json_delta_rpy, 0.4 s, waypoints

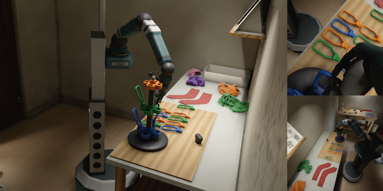R 232 -504 1053, -43 -34 -84, 45 72 -52, 0, tips 18 34 107, 19 53 109, 7 45 63. Base. Camera -153 -1931 1727, 20 90 -39, 98 -18 7

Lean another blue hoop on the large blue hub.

{"arm": {"position": {"x": -0.2, "y": -0.5, "z": -7.8}, "rotation": {"roll": -0.2, "pitch": 0.1, "yaw": 0.2}, "thumb": {"thumb_x": 0.7, "thumb_y": 7.9, "thumb_z": -4.0}, "index": {"index_x": 1.4, "index_y": -6.6, "index_z": -4.4}, "middle": {"middle_x": 0.0, "middle_y": 0.1, "middle_z": 0.8}}}
